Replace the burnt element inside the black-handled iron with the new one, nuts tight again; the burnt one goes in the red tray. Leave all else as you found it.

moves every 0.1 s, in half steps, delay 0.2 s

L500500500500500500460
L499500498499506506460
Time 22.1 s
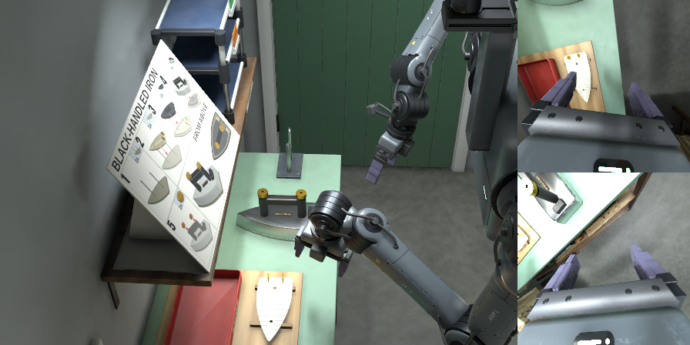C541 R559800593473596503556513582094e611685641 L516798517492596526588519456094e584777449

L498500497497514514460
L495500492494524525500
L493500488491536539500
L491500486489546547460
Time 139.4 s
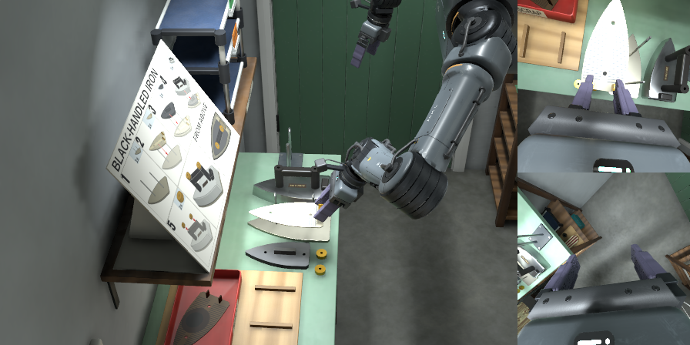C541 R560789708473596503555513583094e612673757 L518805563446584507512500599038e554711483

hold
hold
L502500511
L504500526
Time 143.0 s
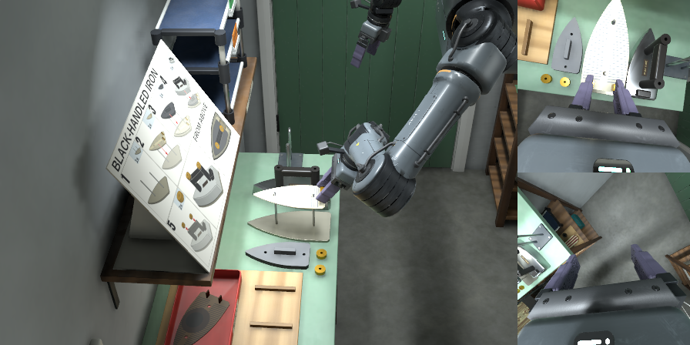C541 R560789708473596503555513583094e612673757 L520810585446584507511499599038e545726500

L502502503
hold
L499502503
L496500500
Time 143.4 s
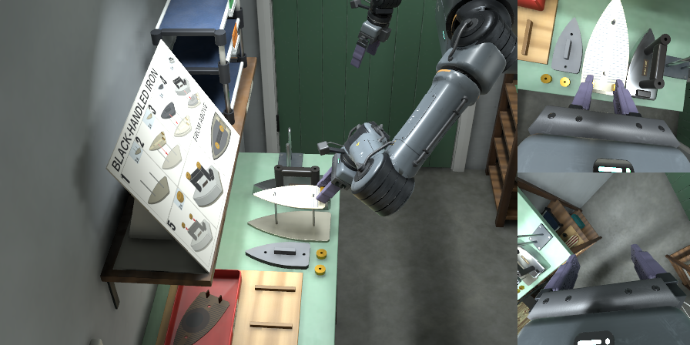C541 R560789708473596503555513583094e612673757 L521810585446584507511500599038e544726500

L497500499
L499500498
hold
hold
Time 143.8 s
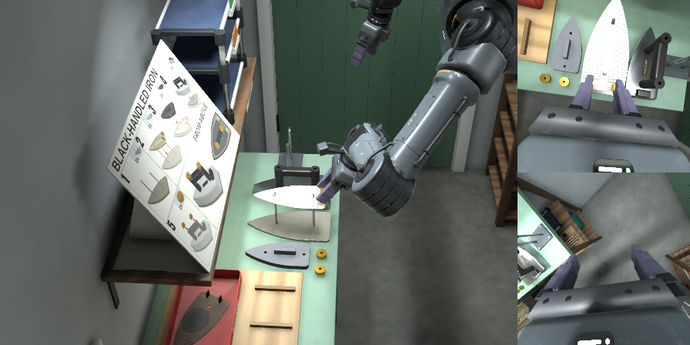C541 R560789708473596503555513583094e612673757 L520811585446584507511500599038e545727501

L500516500500500500490
L500534500
L498552501
L500566500
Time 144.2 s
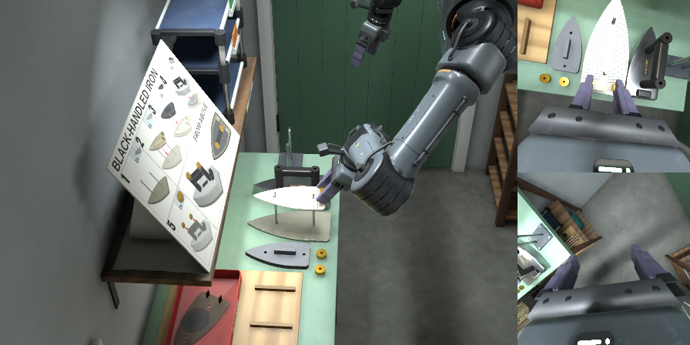C541 R560789708473596503555513583094e612673757 L521812585446584507512499599038e544726501

L500572500
L500570500
L500556500
L500538500
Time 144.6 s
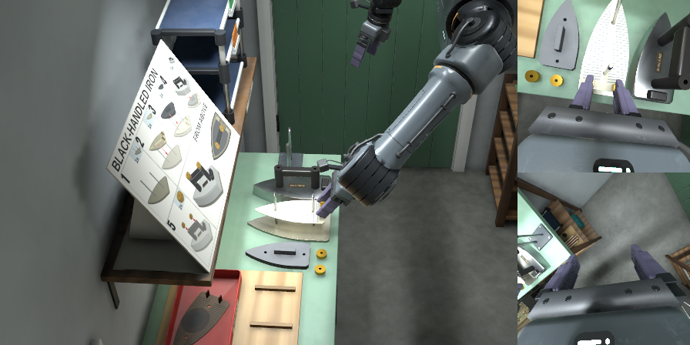C541 R560789708473596503555513583094e612673757 L520826585446584507511500599038e538727509

L502524499
L500512500500500500518
L500504500
hold
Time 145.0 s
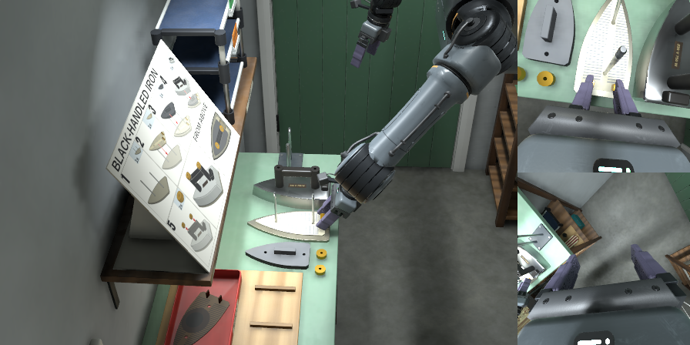C541 R560789708473596503555513583094e612673757 L520835585446584507512500599038e537730514

hold
hold
hold
hold
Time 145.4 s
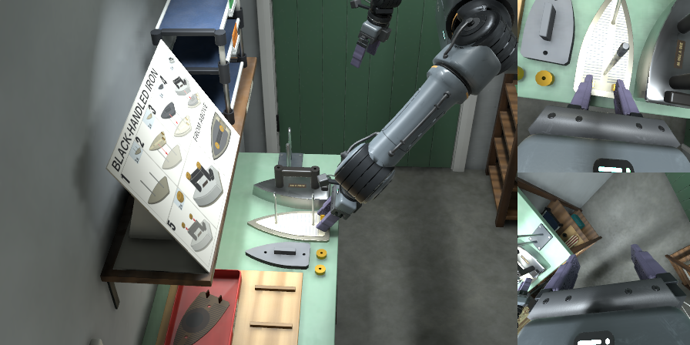C541 R560789708473596503555513583094e612673757 L520836585446584507511500599048e537731514

hold
L509488499
L516474495500500500479
L517464475500500496500
L514464451498502489500
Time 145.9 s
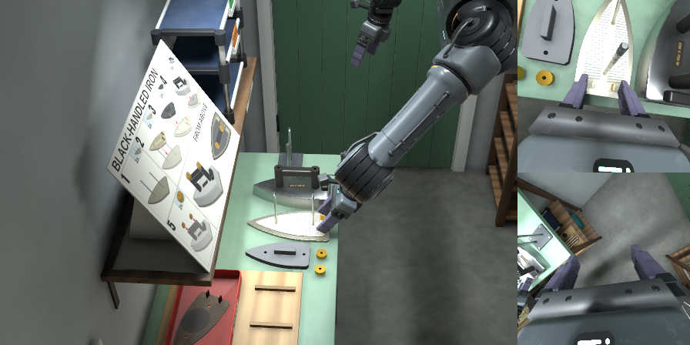C541 R560789708473596503555513583094e612673757 L521835585446584507512499599056e537730514

L498472426497502483500
L479482414498502478500
L457486428496500472500
L441488448494500468500e490468488
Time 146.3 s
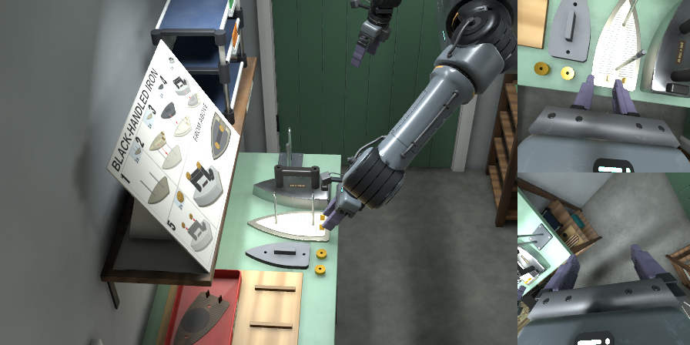C541 R560789708473596503555513583094e612673757 L523828576452588506512500599035e542724501

L425486467495500465500e462470519
L412484480495500463500
L414484491494498464500
L427486497494498468500
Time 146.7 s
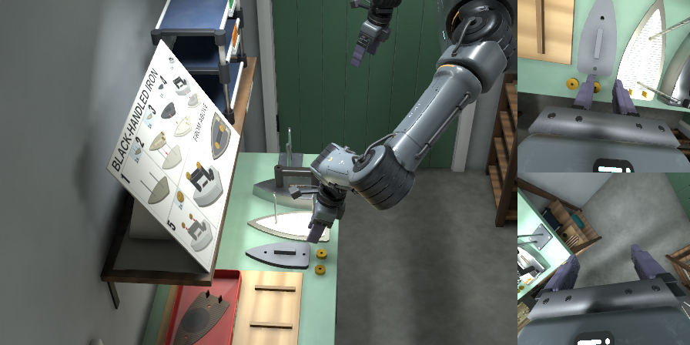C541 R560789708473596503555513583094e612673757 L511825563474596504513500599035e541716496

L447490498497500476500
L465492496498500485500
L482496497
L496500500501500497500
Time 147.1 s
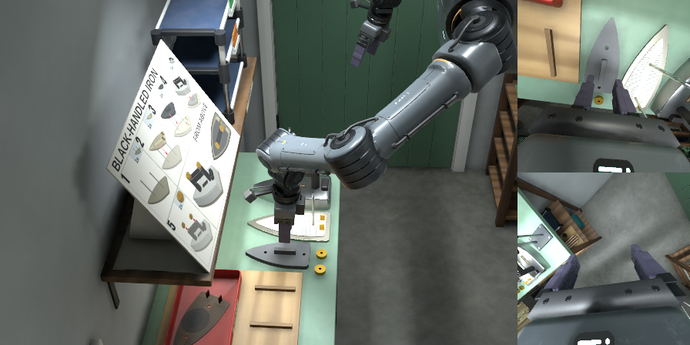C541 R560789708473596503555513583094e612673757 L495822561497600500512500599035e531714508

L500500500
hold
hold
hold
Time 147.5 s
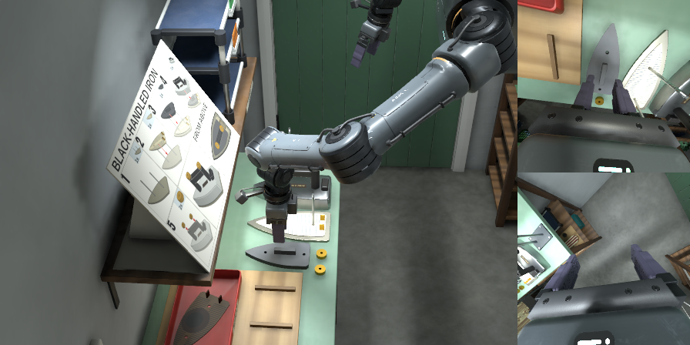C541 R560789708473596503555513583094e612673757 L493821561501600500512500599035e530713510

L500520500
L500542500498502501500
L503560501
L500566500
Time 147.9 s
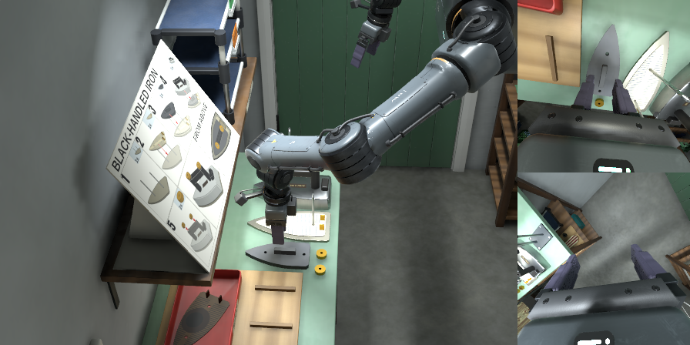C541 R560789708473596503555513583094e612673757 L493824561500600500512500599035e529714511

L500554500
L500534500
L499516498
hold
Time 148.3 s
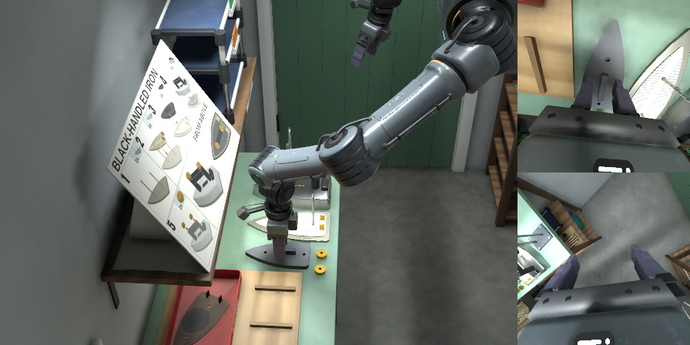C541 R560789708473596503555513583094e612673757 L493836561500600499513500599035e530721516

hold
L500500500500500500465
hold
hold
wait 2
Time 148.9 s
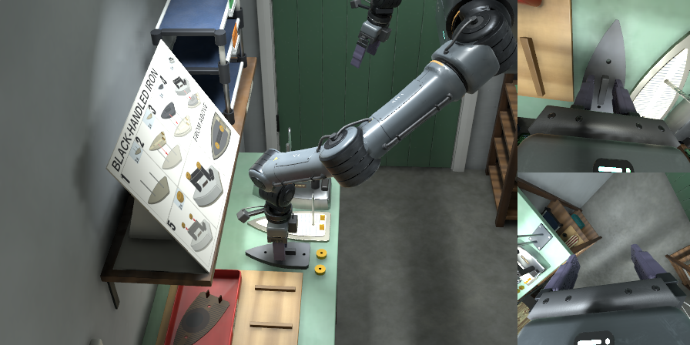C541 R560789708473596503555513583094e612673757 L493838561500600500513500599035e530722517

hold
hold
hold
L500486500
L500470500
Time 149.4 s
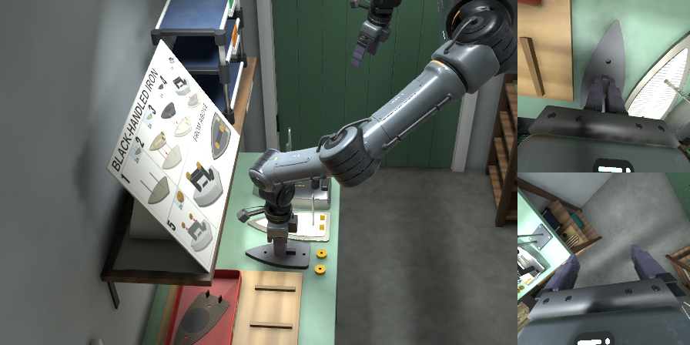C541 R560789708473596503555513583094e612673757 L493838561500600500513500599012e530722517

L497442499
L496416500
L503404508
L511402514e495452473
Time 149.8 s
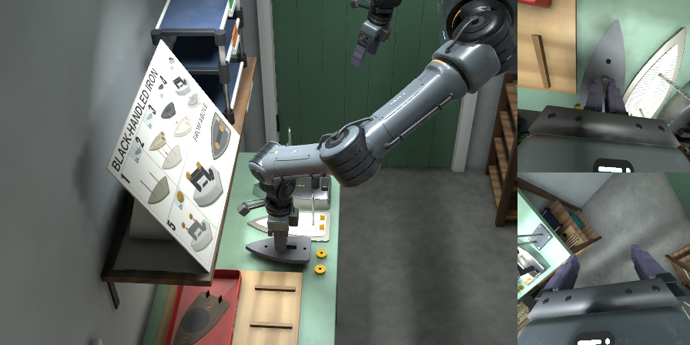C541 R560789708473596503555513583094e612673757 L493830561500600499513501599012e530719514

L516410518e494456480
L517420520e496466486
L515442516e496478493
L509464511e497484495
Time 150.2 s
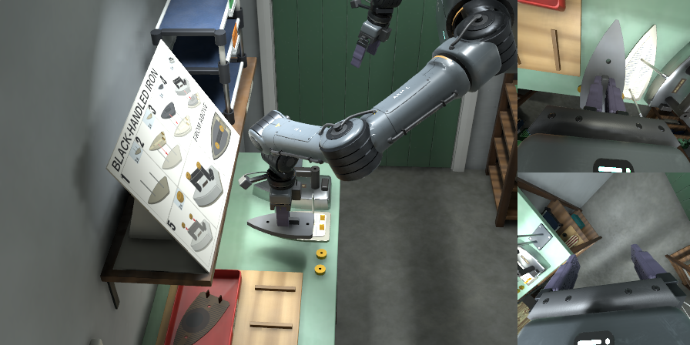C541 R560789708473596503555513583094e612673757 L496810564500600499513501599012e529709508

L502482503
hold
hold
hold
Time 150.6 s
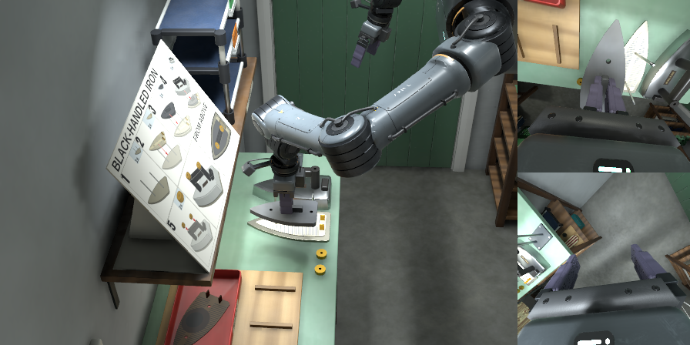C541 R560789708473596503555513583094e612673757 L498804566500600499513501599012e529706506

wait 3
L501494516
L504494536
L506494558
L506496569
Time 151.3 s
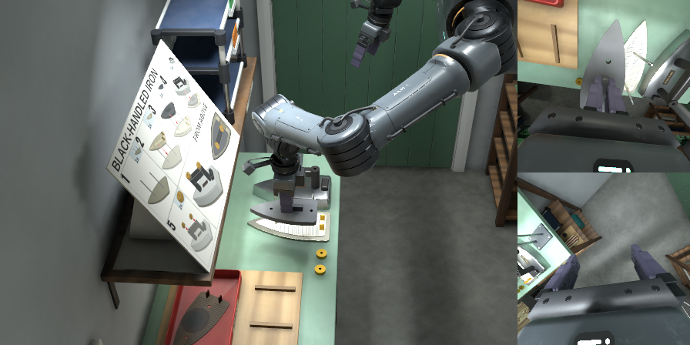C541 R560789708473596503555513583094e612673757 L498804568500600500513501599012e528706507

L507496574e469494563
L506496569e471488559
L503500546e482496542
L502506522e494504520
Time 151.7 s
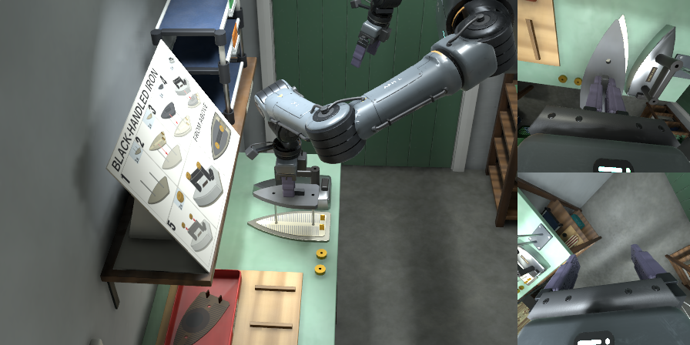C541 R560789708473596503555513583094e612673757 L500804583500600499513501599012e523708518

L502504506500498500500e498502508
hold
hold
hold
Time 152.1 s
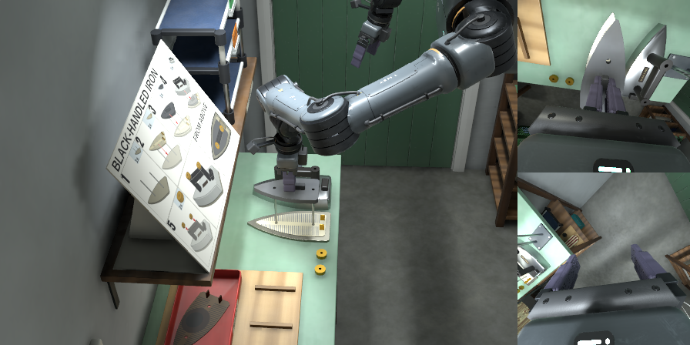C541 R560789708473596503555513583094e612673757 L501806588500600499512501599012e521708524

hold
L497494499
L496494498
hold
L499494498
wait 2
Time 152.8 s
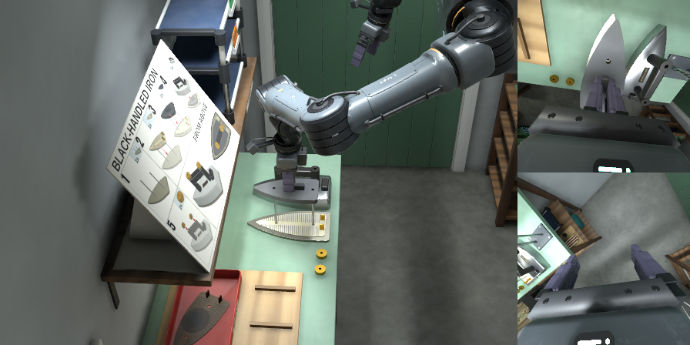C541 R560789708473596503555513583094e612673757 L500806588500600500512501599012e521708524

hold
L500500500
L500504500
L500506500
L498506501
L498506501
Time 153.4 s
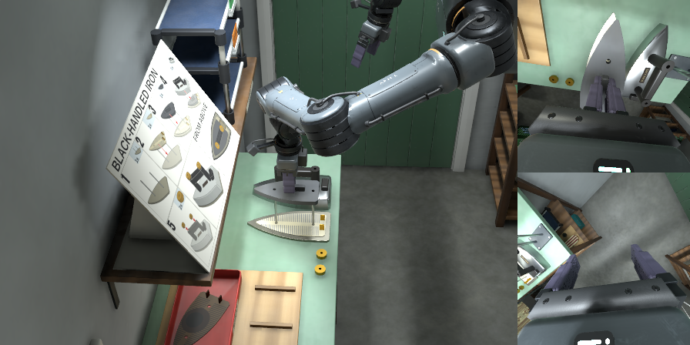C541 R560789708473596503555513583094e612673757 L501807588500600499512501599012e521708524

L498506501
L498506501
L500504500
L499500498
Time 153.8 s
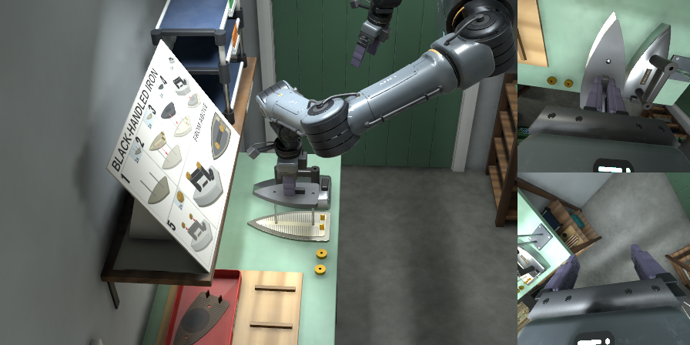C541 R560789708473596503555513583094e612673757 L500810588500600499512501599012e521710525

hold
hold
hold
L500510500
L500526500
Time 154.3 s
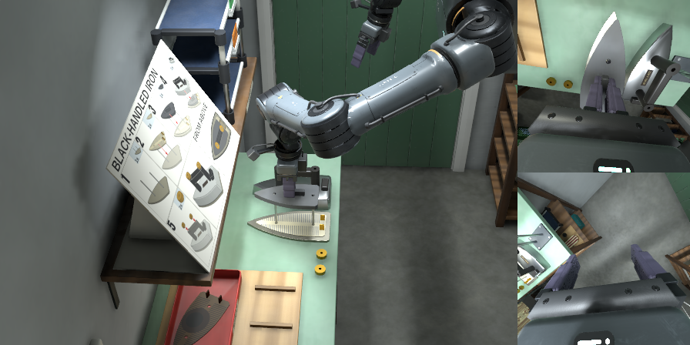C541 R560789708473596503555513583094e612673757 L500811588500600499512501599012e521710525

L500546500
L498560501
L500566500
L500562500
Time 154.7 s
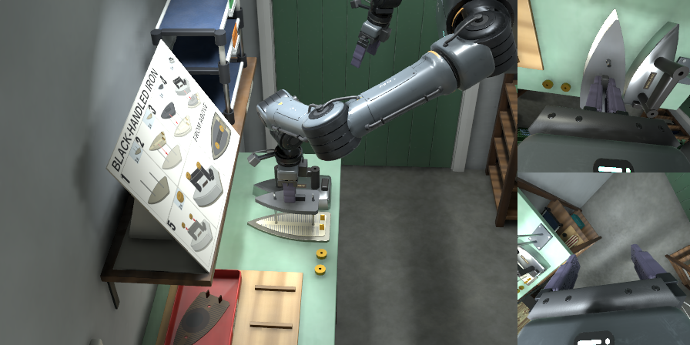C541 R560789708473596503555513583094e612673757 L500817588500600499512501599012e522714527

L499548498
L498530501
L498514501
L500510500500500500523
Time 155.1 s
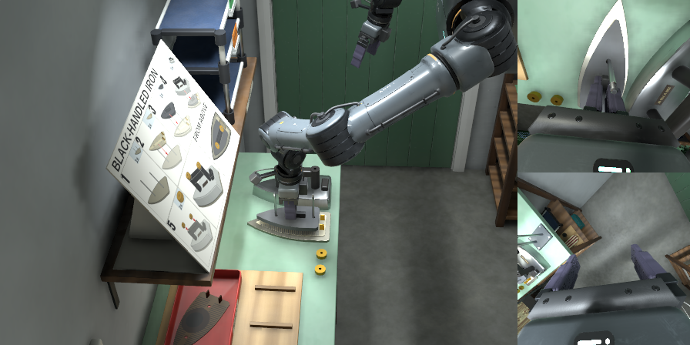C541 R560789708473596503555513583094e612673757 L501832588500600499512501599012e524721531

hold
hold
hold
hold
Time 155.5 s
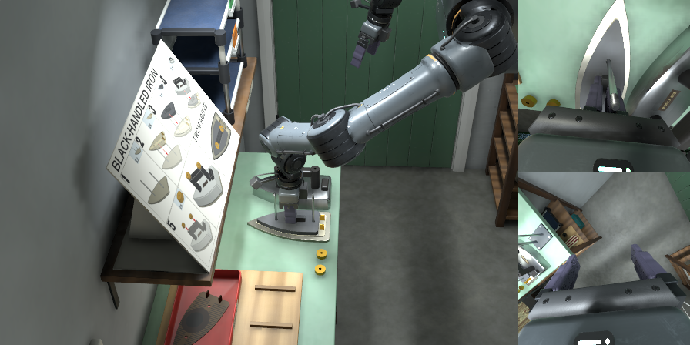C541 R560789708473596503555513583094e612673757 L501835588500600500512500599012e525723533

L500500500
hold
hold
hold
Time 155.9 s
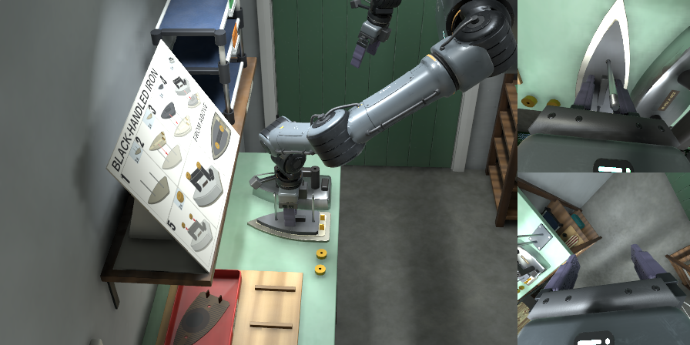C541 R560789708473596503555513583094e612673757 L500835588500600500512501599035e525722533

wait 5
L502486499
L502466499500500500515
L498442501
L498424501
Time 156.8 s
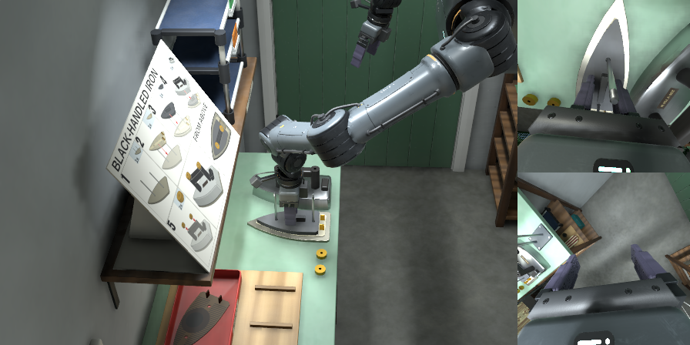C541 R560789708473596503555513583094e612673757 L501833588500600500512500599035e525722532

L500408504e485450476
L505404511502500506500
L517428541501500521500
L531462568503500534500
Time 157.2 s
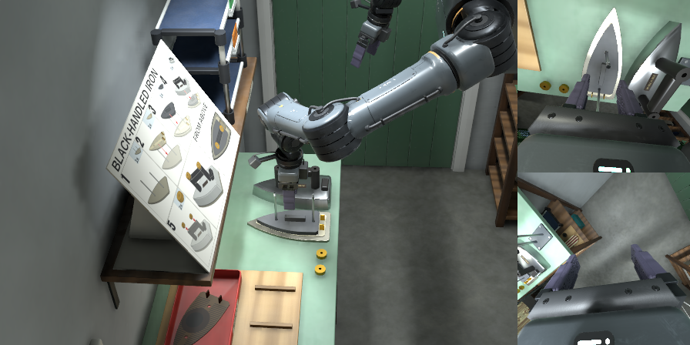C541 R560789708473596503555513583094e612673757 L501815589498600500512500599050e522714527

L538488590506500543500
L538502590507500545500
L534504580506500539500
L528504563504500533500
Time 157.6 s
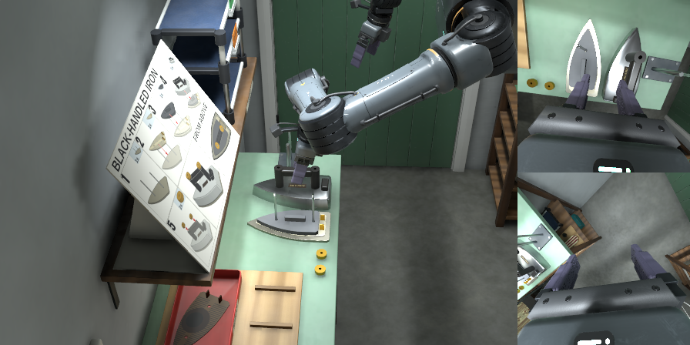C541 R560789708473596503555513583094e612673757 L507807604472596503512500599050e521712531

L518502543502500522500
L512502526501500513500
L502500511
hold
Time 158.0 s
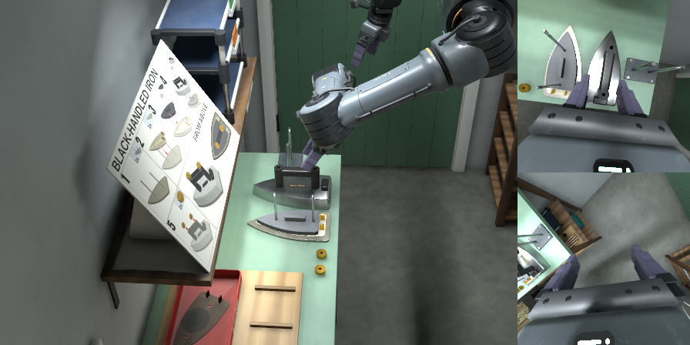C541 R560789708473596503555513583094e612673757 L513808616452588506512500599050e521719545

hold
L500500500
hold
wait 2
L494512502
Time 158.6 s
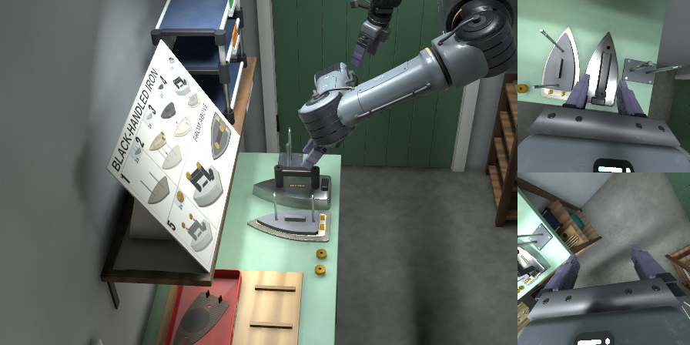C541 R560789708473596503555513583094e612673757 L513808617451587506512500599050e522720547

L487524501e498496504
L478538502e499496506
L470548505501500502500e500500507
L472548504
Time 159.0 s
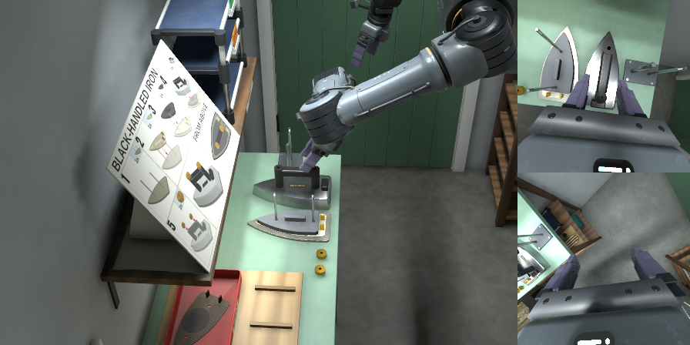C541 R560789708473596503555513583094e612673757 L511812617451587506512500599050e521720547

L478540502
L483528503
L489518502
L496508500
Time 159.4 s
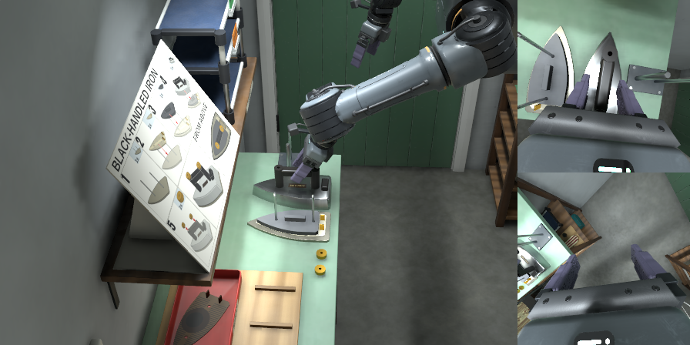C541 R560789708473596503555513583094e612673757 L505821618450586506512500599050e522721549

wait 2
L500500500500500500460
L500500500500500500460
L500500500500500500460
hold
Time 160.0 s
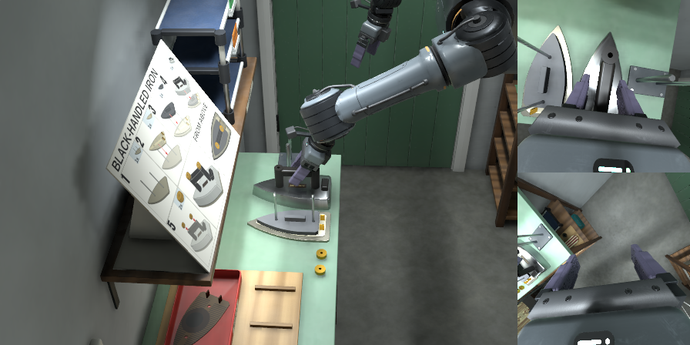C541 R560789708473596503555513583094e612673757 L504823618450587506512500599050e522721550

L500500500500500500460
L500500500500500500467
hold
hold
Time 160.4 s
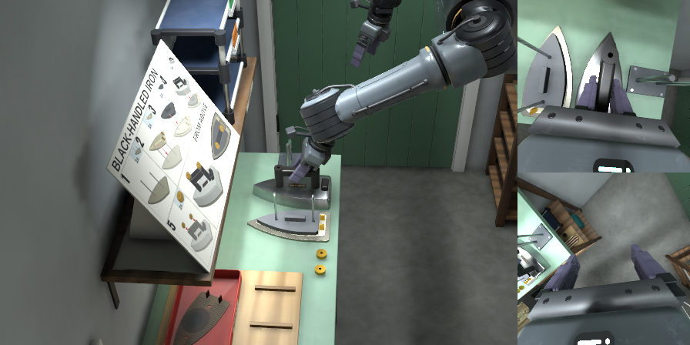C541 R560789708473596503555513583094e612673757 L504823618450587506512500599027e522721550

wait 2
L500486500
L500470500
L497448499
L497428499
L500412496
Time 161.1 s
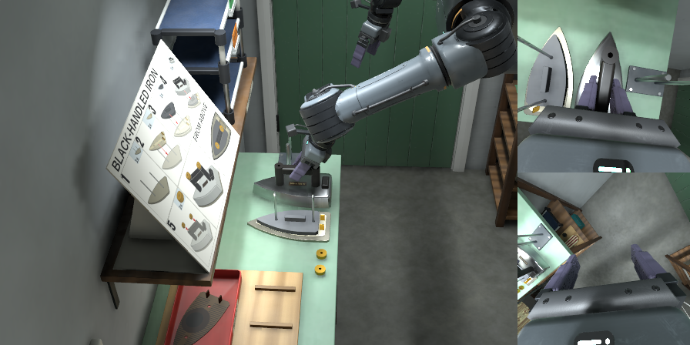C541 R560789708473596503555513583094e612673757 L504820618450587506512500599027e521720549

L501406490e486464485
L499410484498502501500e482452490
L498422482e479440497
L500446486500500500500e482442502
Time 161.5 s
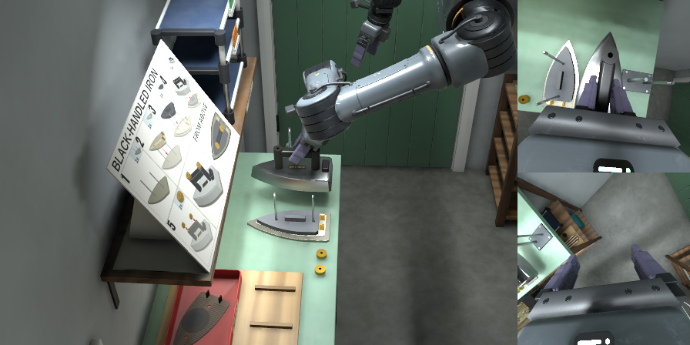C541 R560789708473596503555513583094e612673757 L504803617450587506512500599027e519714545

L501466490e488456503
L500484496
hold
L500498500
